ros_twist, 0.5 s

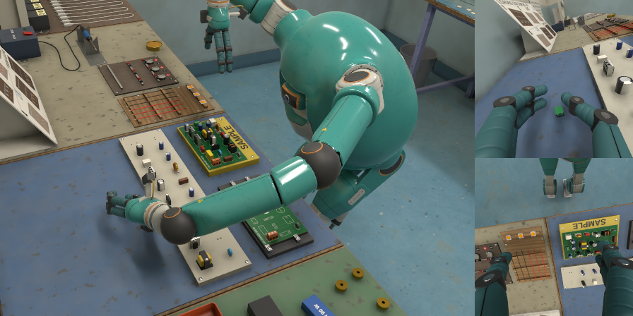R 362 -86 207, 0 0 -100, 0 100 0, 126, tips 0 -75 146, 12 74 147, -12 74 147. L 701 239 47, 33 -87 -37, -92 -20 -33, 21, tips 0 20 145, 12 -18 147, -12 -19 146. Base. Camera 802 1104 834, -32 -72 -61, -93 37 5

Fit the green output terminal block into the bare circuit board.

right_twist: {linear: {x: 0.000, y: 0.000, z: 0.000}, angular: {x: 0.00, y: 0.00, z: 0.00}}
right_gripper: {position: 0.126}
right_thumb: {thumb_x: 0.000, thumb_y: 0.000, thumb_z: 0.000}
right_index: {index_x: 0.000, index_y: 0.000, index_z: 0.000}
right_middle: {middle_x: 0.000, middle_y: 0.000, middle_z: 0.000}
left_twist: {linear: {x: 0.000, y: 0.000, z: -0.024}, angular: {x: 0.00, y: 0.00, z: 0.00}}
left_gripper: {position: 0.021}
left_thumb: {thumb_x: 0.000, thumb_y: 0.000, thumb_z: 0.000}
left_index: {index_x: 0.000, index_y: 0.000, index_z: 0.000}
left_middle: {middle_x: 0.000, middle_y: 0.000, middle_z: 0.000}
cmd_vel: {linear: {x: 0.000, y: 0.000}, angular: {z: 0.000}}
